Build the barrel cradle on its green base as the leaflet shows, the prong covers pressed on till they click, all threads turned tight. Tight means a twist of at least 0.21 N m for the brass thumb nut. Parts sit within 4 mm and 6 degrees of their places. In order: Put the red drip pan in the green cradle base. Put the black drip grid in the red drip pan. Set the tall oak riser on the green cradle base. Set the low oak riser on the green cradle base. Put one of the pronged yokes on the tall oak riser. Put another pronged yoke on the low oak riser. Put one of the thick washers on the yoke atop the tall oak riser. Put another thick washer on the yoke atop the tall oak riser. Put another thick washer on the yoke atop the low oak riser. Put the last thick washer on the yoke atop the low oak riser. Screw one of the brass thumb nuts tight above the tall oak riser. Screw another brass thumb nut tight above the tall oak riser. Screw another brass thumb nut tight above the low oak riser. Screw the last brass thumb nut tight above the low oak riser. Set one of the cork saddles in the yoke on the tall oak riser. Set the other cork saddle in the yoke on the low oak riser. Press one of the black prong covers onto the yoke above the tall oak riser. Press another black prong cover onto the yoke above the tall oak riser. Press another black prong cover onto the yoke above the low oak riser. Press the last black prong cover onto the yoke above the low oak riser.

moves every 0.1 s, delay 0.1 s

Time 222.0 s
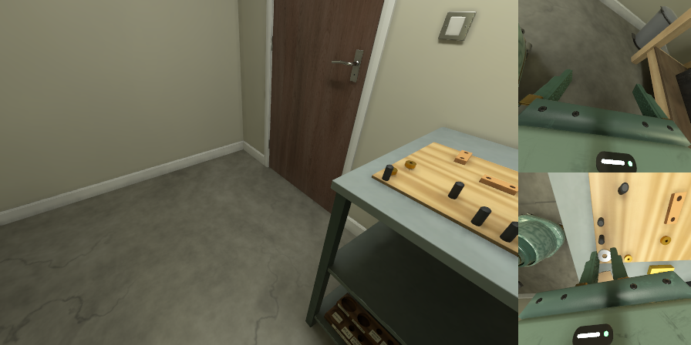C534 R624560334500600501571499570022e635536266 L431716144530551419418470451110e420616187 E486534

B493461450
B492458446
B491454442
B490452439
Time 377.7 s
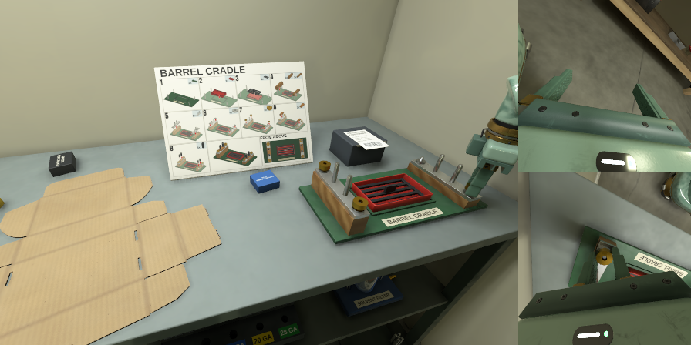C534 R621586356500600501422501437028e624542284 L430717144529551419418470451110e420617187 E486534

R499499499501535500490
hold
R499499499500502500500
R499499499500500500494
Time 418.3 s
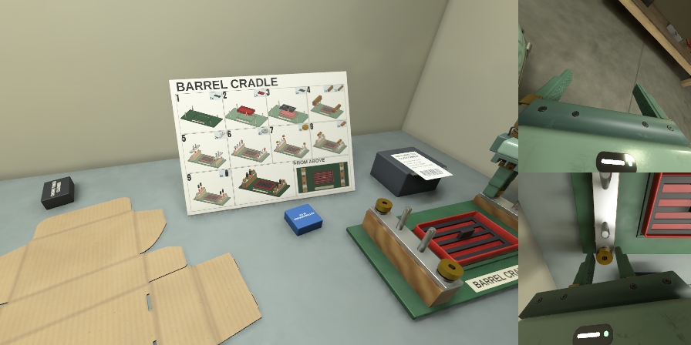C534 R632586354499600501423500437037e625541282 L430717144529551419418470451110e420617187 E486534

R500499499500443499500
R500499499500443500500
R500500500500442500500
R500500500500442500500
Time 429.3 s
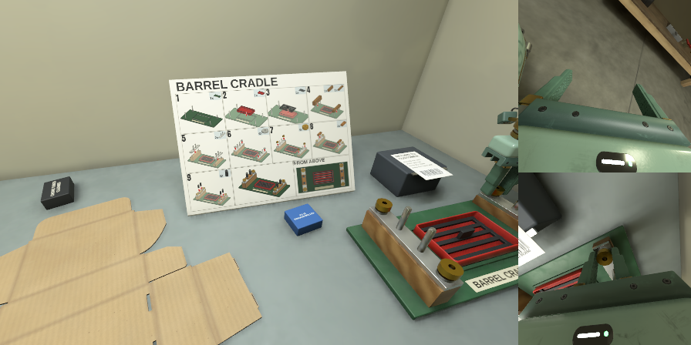C534 R632586354500600501598500482026e625539282 L430717144529551419418470451110e419617187 E486534

R499499500500555501500
R500499500500555501500
R500499501500555500500
R499499501500555500500
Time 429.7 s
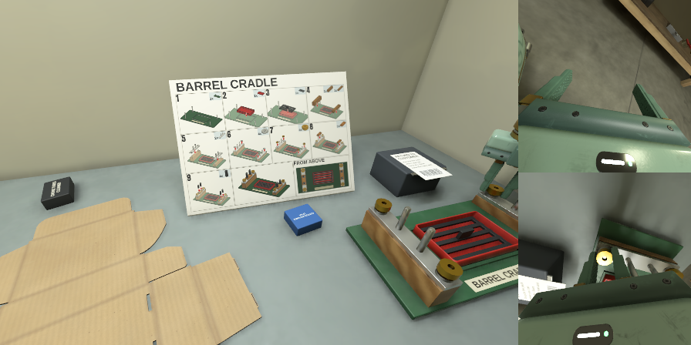C534 R632586354499600502556502417026e625540282 L430717144530551419418470451110e420617187 E486534

R499499501500556500500
R499499501500555500500
R499499501500555500500
R499499501500556500500e499499501
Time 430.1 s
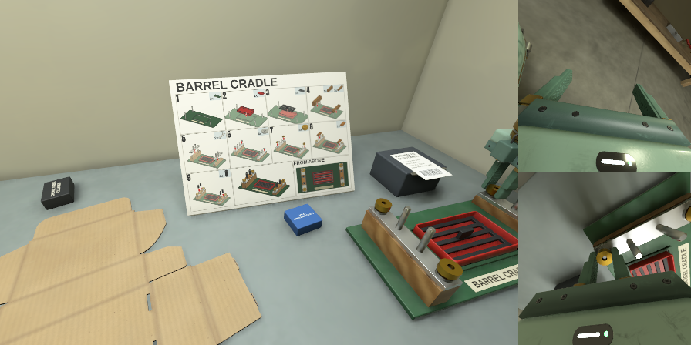C534 R632586354500600501478501402026e625541282 L430717144529551419418470451110e420617187 E486534

R499499501501556501500
R499499501501555501500
R499499501500555500500
R500499500500553500500
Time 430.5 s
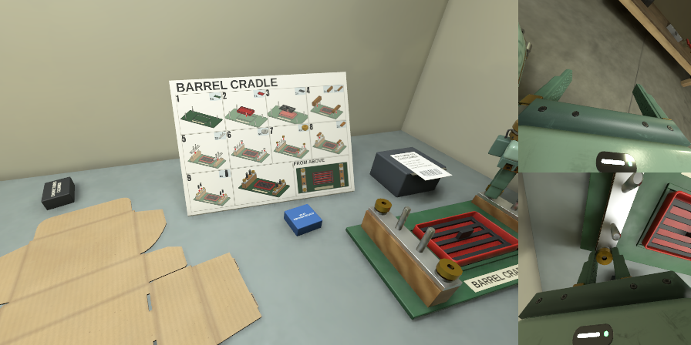C534 R632586355500600502415500447028e625541282 L430717144530551419418470451110e420617188 E486534

R500499499500535500490
hold
R499499499500502500504
hold
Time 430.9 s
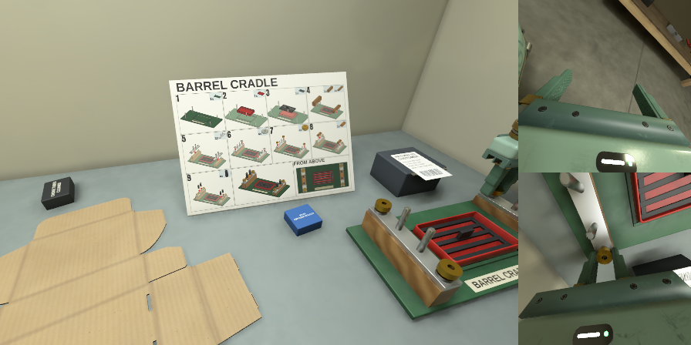C534 R632586355500600501401500486026e625542282 L430717144529551419418470451110e420617188 E486534

hold
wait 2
R500499499500504500490
R500499499500510500500
R500499499500513500500
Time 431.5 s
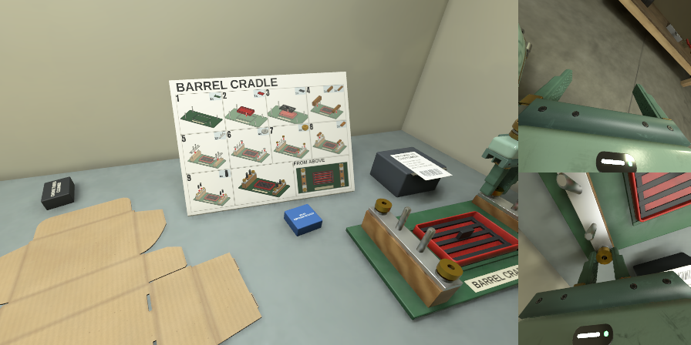C534 R632586355500600501400500492026e625542282 L430717144529551419418470451110e420617188 E486534

R499499499500513500500
R499499500500509500500
hold
hold
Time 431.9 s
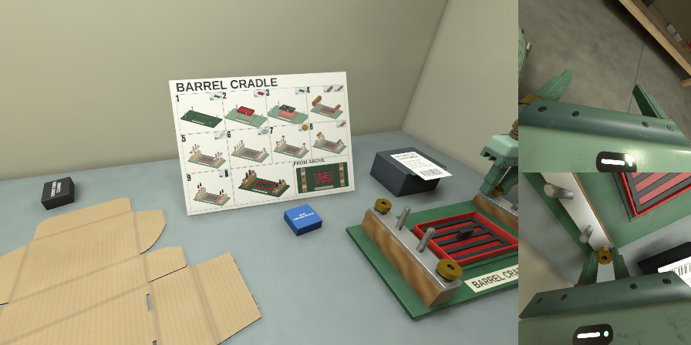C534 R632586355500600501400500503026e625542283 L430717144529551419418470451110e420617188 E486534

R500499499500501500513
hold
hold
hold
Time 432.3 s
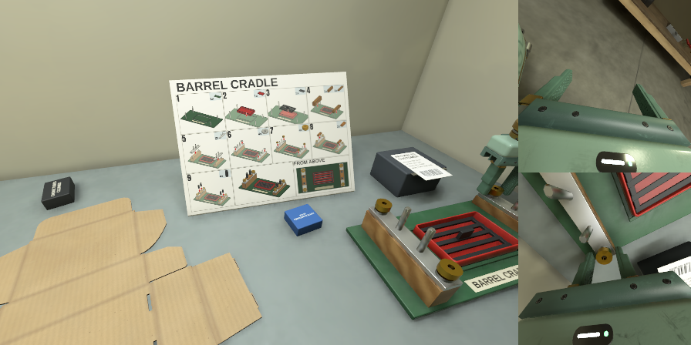C534 R632586354500600501400500504039e625542282 L430717144529551419418470451110e420617188 E486534

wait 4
R499498500
R499490500
R500479500
R500462500
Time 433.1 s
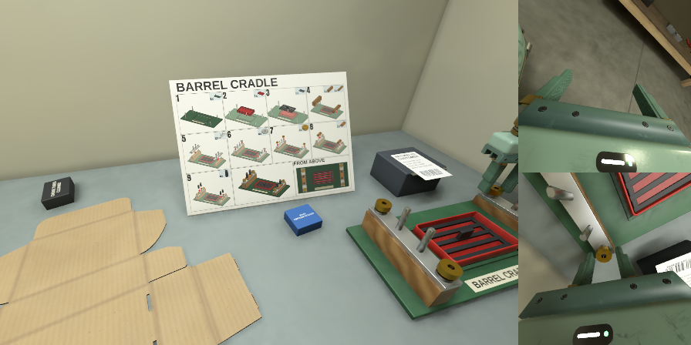C534 R632582355500600501400500504039e625540283 L430717144529551419418470451110e420617188 E486534

R497448499500499500500
R487447498500495500500e492474505 Le500500499
R475456498500491500500e493475501
R460471497500485500500e496480498 Le498500498
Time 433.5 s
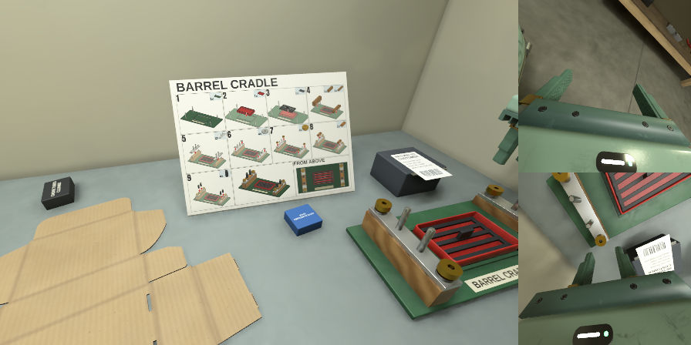C534 R627562354500600502400500497039e622531285 L430718144530551419418470451110e420617188 E486534

R446484496500479500500e498489498
R437494494499475500500e497496502
R433498494499474500500e494497506
R431500494500473501500
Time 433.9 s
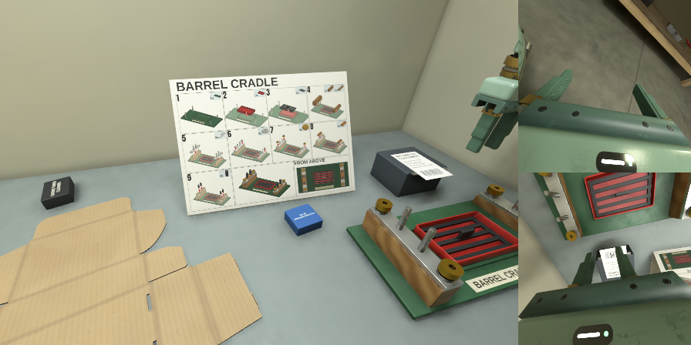C534 R602557352500600501407501464039e620527286 L430717144529551419418470451110e420617187 E486534

R429499494500473501500
R430499494499473501500
R430499495499473501500
R430500495500473501500
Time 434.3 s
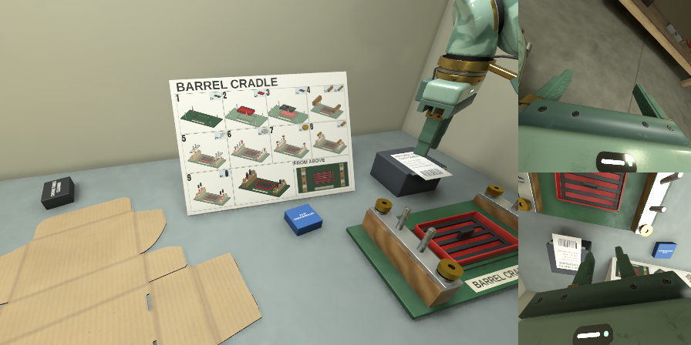C534 R573557350500600501427501431039e613525293 L430717144529551419418470451110e420617187 E486534

R429500494500473501500
R430500494500473501500
R431499494500473501500
R437500495500476501500
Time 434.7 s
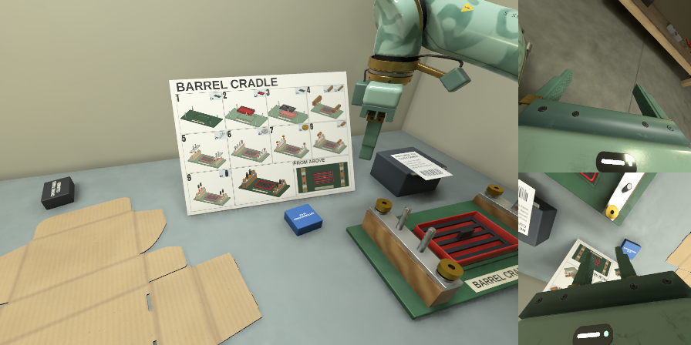C534 R544557347500600501459501409039e598522303 L431717144529551419418470451110e420617187 E486534

R446500496500479501500
R461500497500485501500
R476500498500491501500
R489500499500496501500
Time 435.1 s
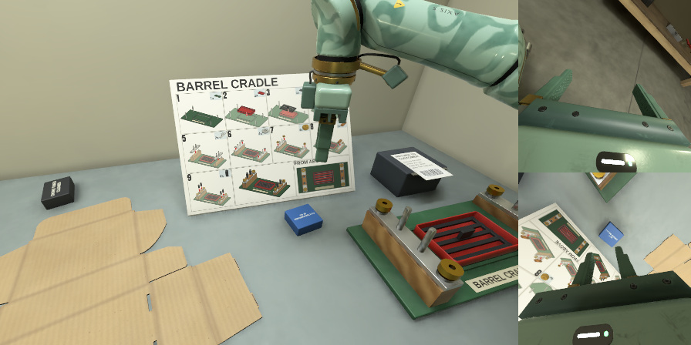C534 R527557346500600501481501402039e586520308 L431717144530551419418470451110e420617187 E486534

hold
hold
hold
B500501501
B500505502
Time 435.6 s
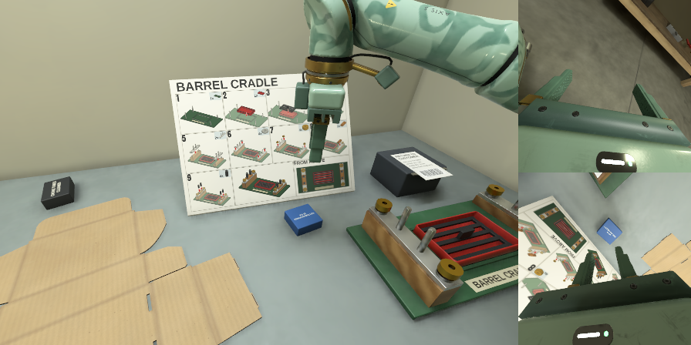C534 R526557346499600501482500402039e586521308 L430717144529551419418470451110e420617187 E486534

B500511505
B500518507
R498499499 B499524510
B499529512
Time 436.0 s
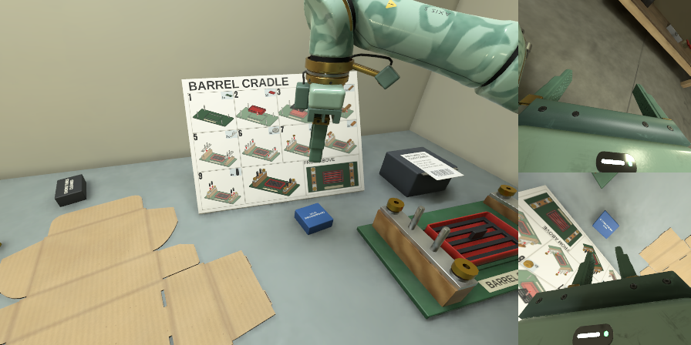C534 R526557346499600501482500402039e586521308 L430717144529551419418469451110e420617187 E486534

B499534515
B499539517
B499544519
B498549520
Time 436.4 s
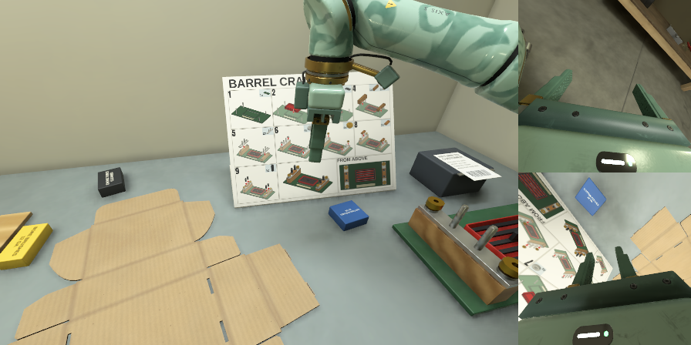C534 R526557346499600501482500402039e586521308 L430717144529551419418470451110e420617187 E486534

B498553522
B498556524
B498559526
B497562527
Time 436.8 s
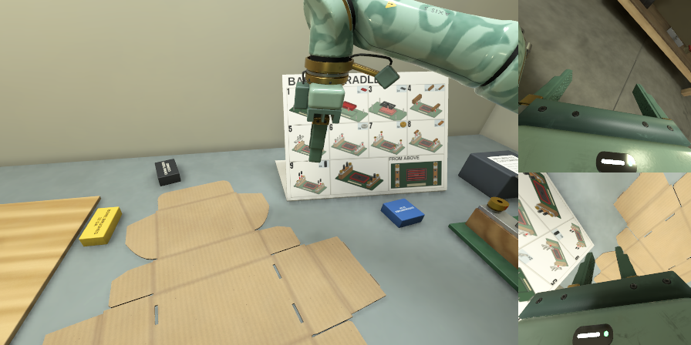C534 R526557346499600501482500402039e585521308 L430717144529551419418469451110e420617187 E486534

B497565527
B497566528
B497566528
B497567529
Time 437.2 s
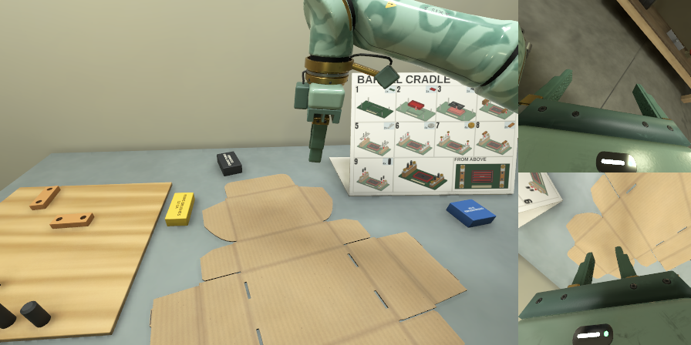C534 R526557346499600501482500402039e586521308 L430717144529551419418470451110e420617187 E486534

B498567528
B498566528
B497565528
B497563527
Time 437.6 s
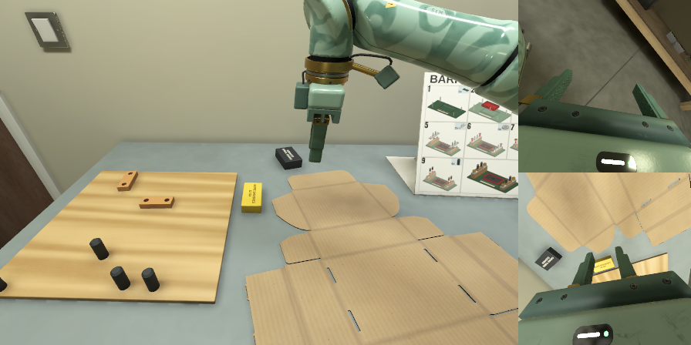C534 R526557346499600500482500402039e586521308 L431717144530551419418470451110e420617187 E486534

B498561526
B498558525
B498555524
B498551521
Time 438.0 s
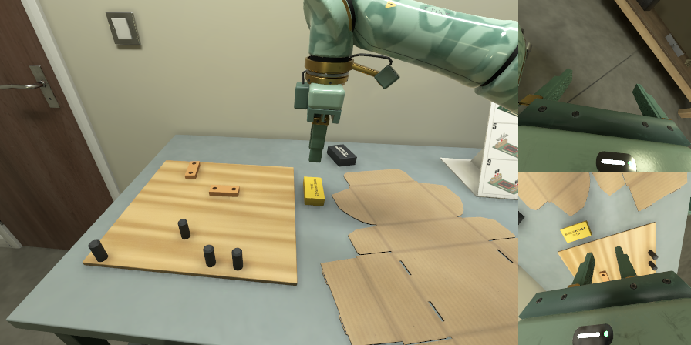C534 R526557346499600501482500402039e586521308 L431717144530551419418470451110e420617187 E486534

B498547520
B499542518
B499537516
B499532513
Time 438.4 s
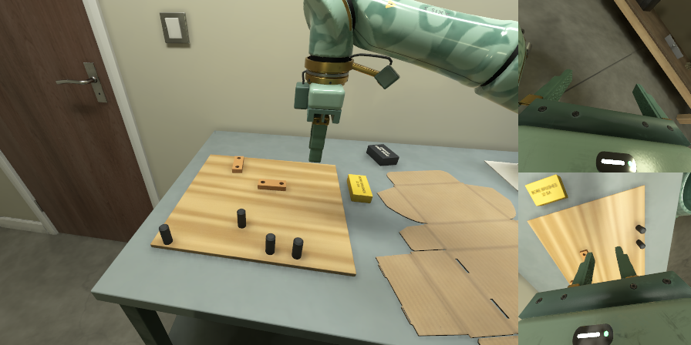C534 R526557346499600501482500402039e586521309 L431717144530551419418470451110e420617187 E486534

B499527511
B500521509
B500515507
B500509504
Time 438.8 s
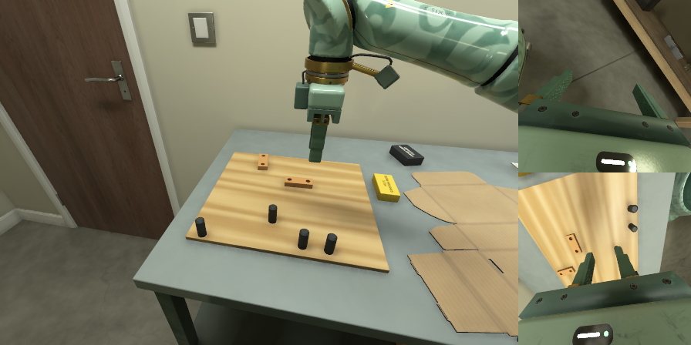C534 R526557346499600501482500402039e586521309 L431717144530551419418470451110e420617187 E486534

hold
hold
hold
hold
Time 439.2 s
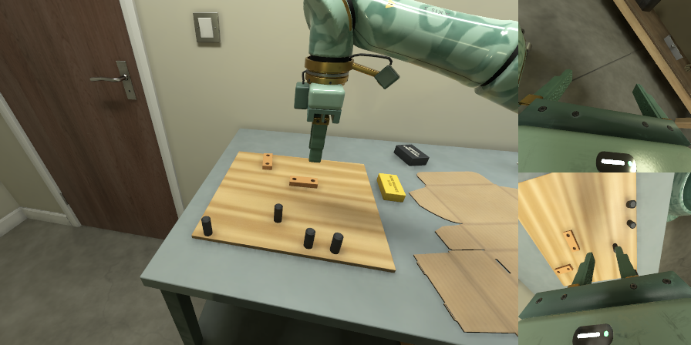C534 R526557346499600501482500402039e586521308 L430717144530551419418470451110e420617187 E486534

hold
R501499507
R502500517500501500500
R504501533
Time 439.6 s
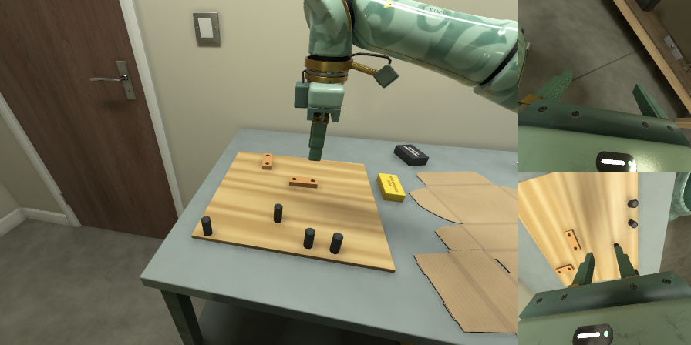C534 R526557350499600501481500402039e584520309 L430717144529551419418470451110e420617187 E486534

R506503546500500500500
R507509550
R506517546501499500500
R505529534
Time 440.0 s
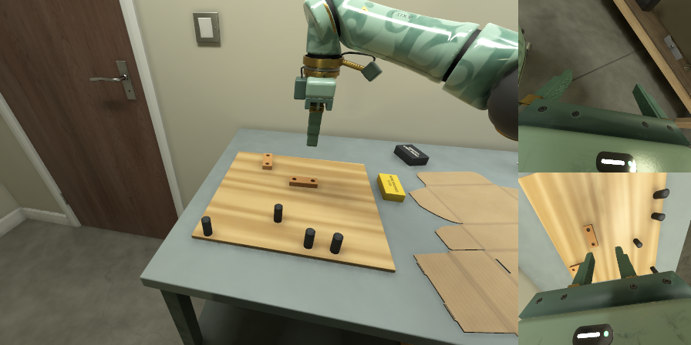C534 R529561369499600500482499402039e572522312 L431717144529551419418470451110e420617187 E486534

R504539523501499500500
R502543512
R500541504
R500531500
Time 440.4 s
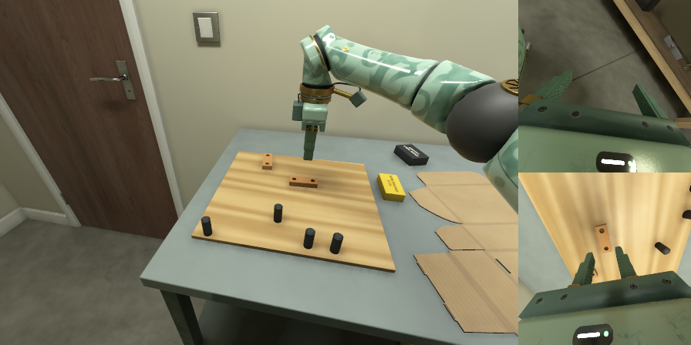C534 R530578375499600500482500402039e570531315 L431717144529551419418470451110e420617187 E486534

R501519499
R500508499
hold
hold
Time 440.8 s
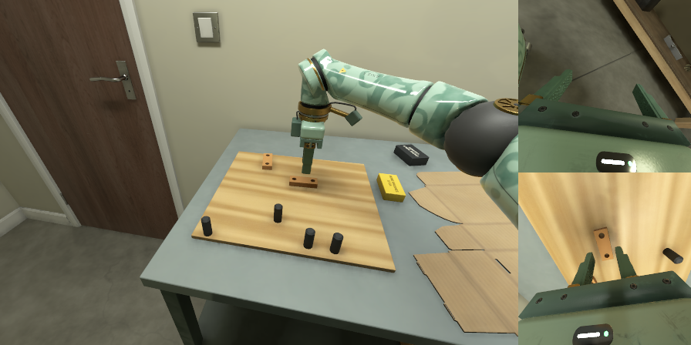C534 R530583375499600501482500402039e572534315 L430717144529551419418470451110e420617187 E486534

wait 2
R499503500
R499509500
R498517500
R499521500
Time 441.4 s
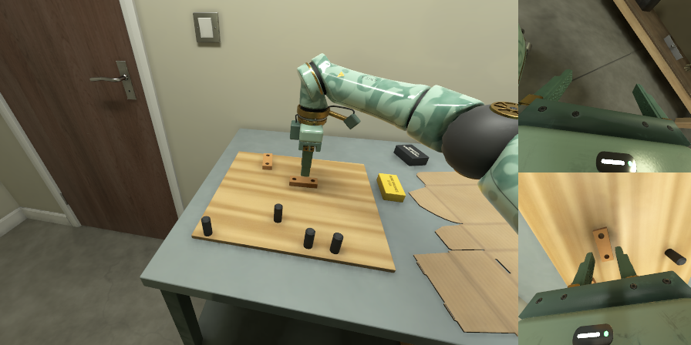C534 R529587375499600500482500402039e571537316 L431717144529551419418470451110e420617187 E486534

R499522500
R500518500
R500513500
R500507500
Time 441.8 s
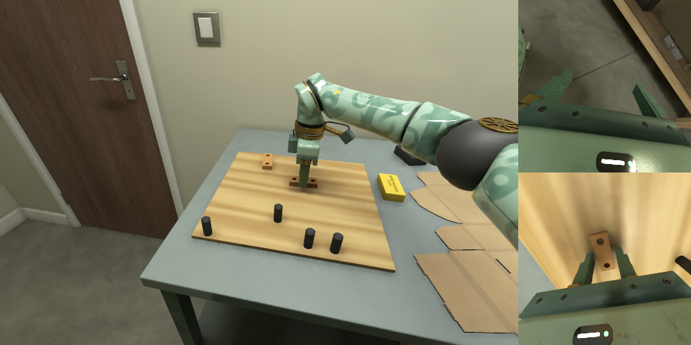C534 R529595375499600500482500402039e572541316 L431717144529551419418470451110e420617187 E486534

hold
hold
R501499500
hold
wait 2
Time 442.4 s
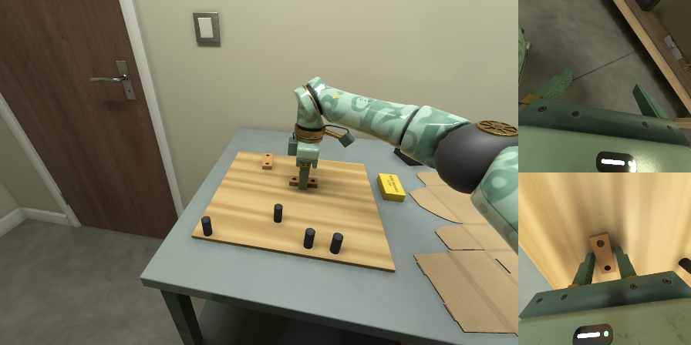C534 R529596376499600500482500402039e572541316 L430717144529551419418470451110e420617187 E486534

R500500499500500500462
hold
hold
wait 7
R500494500
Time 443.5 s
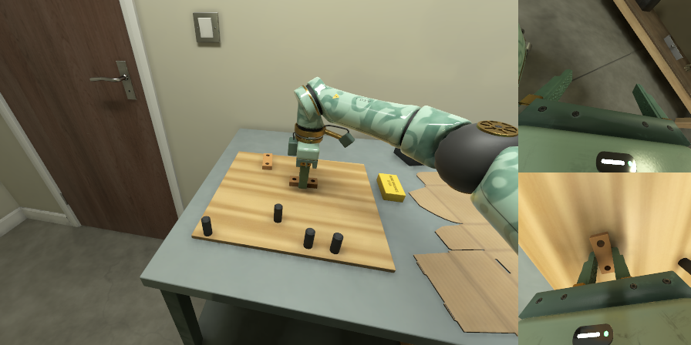C534 R529596375499600501482500402027e572542316 L431717144530551419418470451110e420617187 E486534

R500485500500501500500
R500468500
R500451500
R501439499500499500500
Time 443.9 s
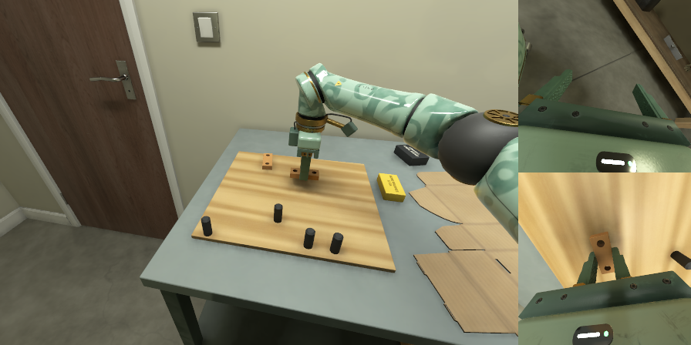C534 R529583376499600501481500402027e571534316 L430717144529551419418470451110e420617187 E486534

R504437498500497500500
R514445497500491500500
R528459494500483500500
R543475492500475500500
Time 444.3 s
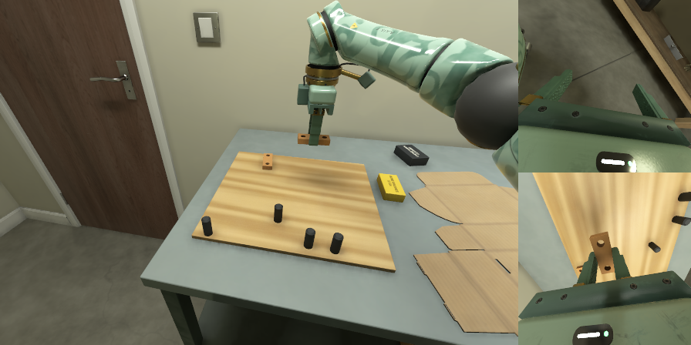C534 R535561374498600501495501400027e571521313 L431717144530551419418470451110e420617187 E486534

R555488490500467500500
R562496489499462499500
R565498488500460499500
R565499488500460499500
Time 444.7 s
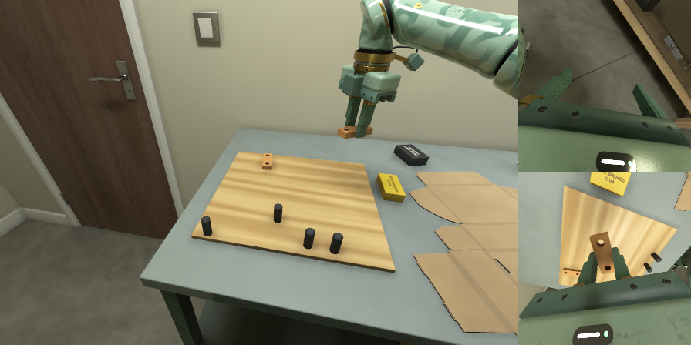C534 R560557370499600501546501411027e591519306 L431717144530551419418470451110e420617187 E486534

R566499487500459500500
R565499488499459500500
R565498488500460499500
R564498488500460499500
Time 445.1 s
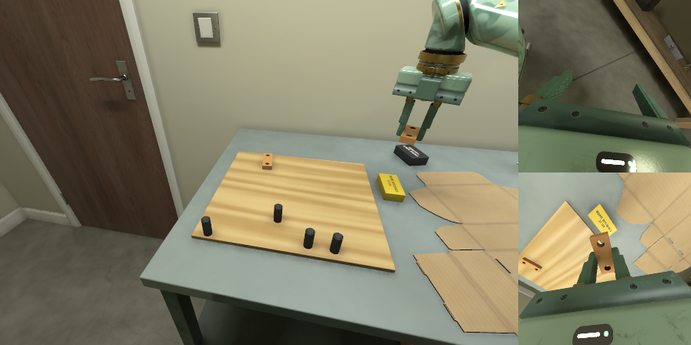C534 R588557365499600501588502452027e606519296 L430717144530551419418470451110e420617187 E486534

R565498488500459499500
R562499489500461499500
R555499490500466499500e513505489
R543499492500473499500
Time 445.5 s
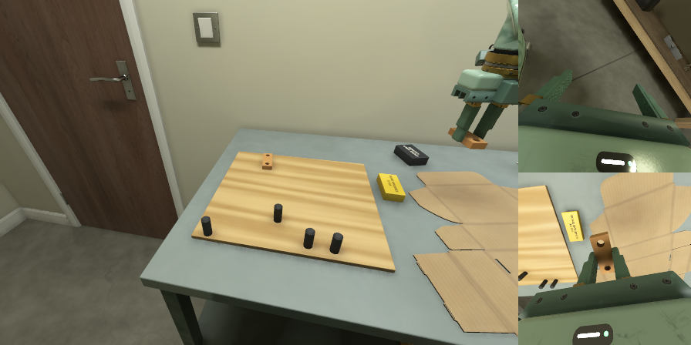C534 R613557360499600501600501505027e614520290 L430717144529551419418470451110e420617187 E486534

R528499495500482500500
R515498497500490500500
R505499499500496499500
R501499500
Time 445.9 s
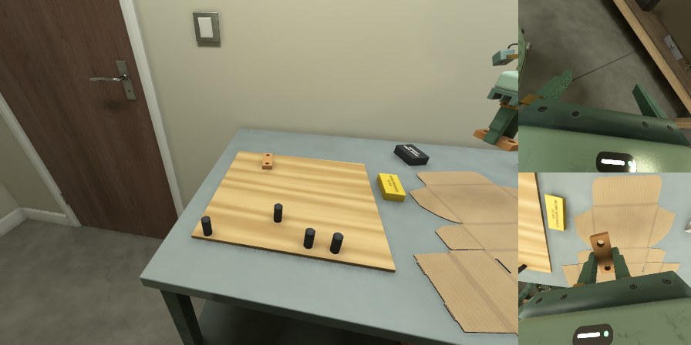C534 R622557359499600501597500522027e615520289 L430717144529551419418470451110e419617187 E486534

hold
hold
B500498499
B499494495
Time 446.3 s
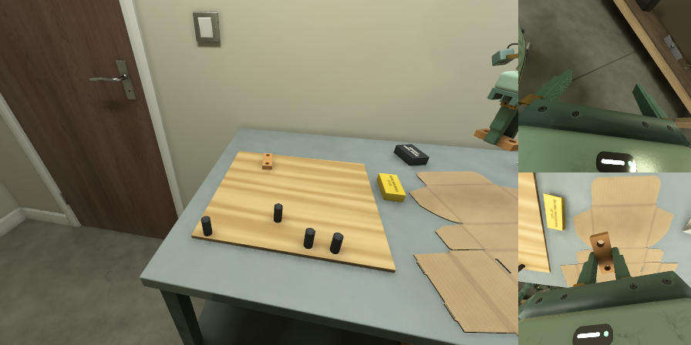C534 R622556359500600501597500522027e615520289 L431717144530551419418470451110e420617187 E486534

B498487490
B497479485
B496472481
B495465476
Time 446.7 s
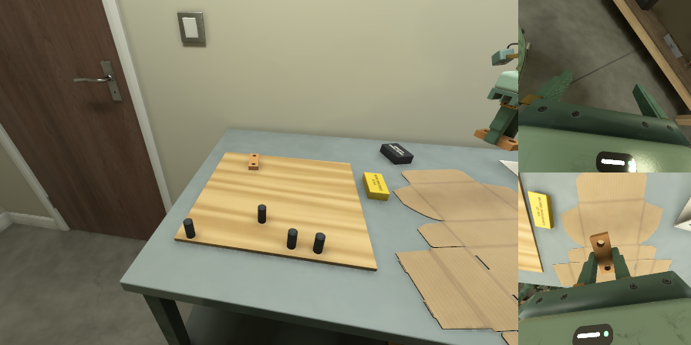C534 R622556359500600501597500522027e615520289 L431717144530551419418470451110e420617187 E486534

B494460472
B493455468
B492451465
B492448463
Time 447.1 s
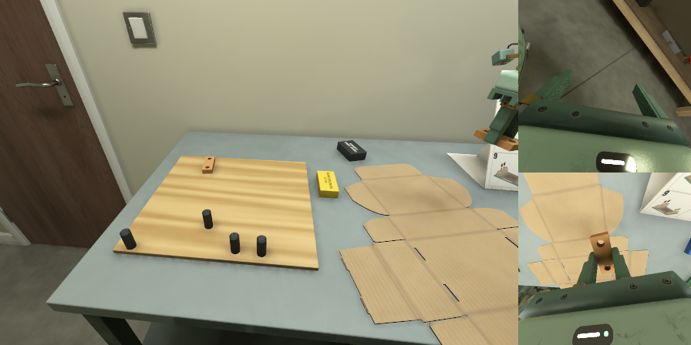C534 R622556359500600501597500522027e615520289 L431717144530551419418470451110e420617187 E486534

B492446461
B491444460
B491444460
B491445461
